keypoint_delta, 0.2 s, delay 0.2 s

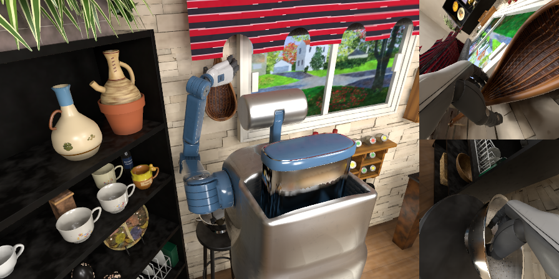R -4 1161 1178, -11 91 39, -96 0 -28, 30, tips 21 31 177, 22 102 178, 9 63 91, -14 61 81, -31 59 73. L 27 284 1339, -12 -16 98, -99 0 -12, 102, tips 21 -3 177, 30 -127 178, 6 -127 178, -18 -127 173, -39 -129 154. Camera 1904, -3 46 89, 100 6 0

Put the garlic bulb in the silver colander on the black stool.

R500501500486500496515499504t500502500i500498500m500500500r500500500l500500501 L501500500489500499509500501t500505500i500492500m500492500r500492500l500493497
